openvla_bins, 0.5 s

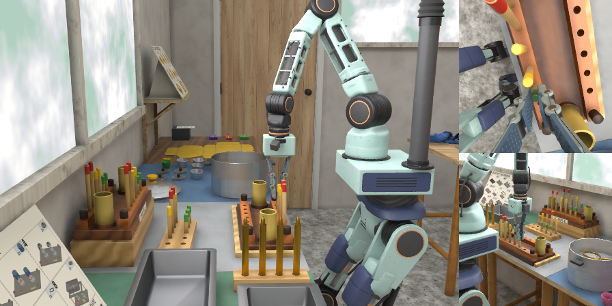R 154 123 1476, 1 98 21, -100 1 -2, 11. Base. Camera 541, 0 -98 -21

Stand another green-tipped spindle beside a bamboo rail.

128 128 128 128 128 127 48 128 128 128
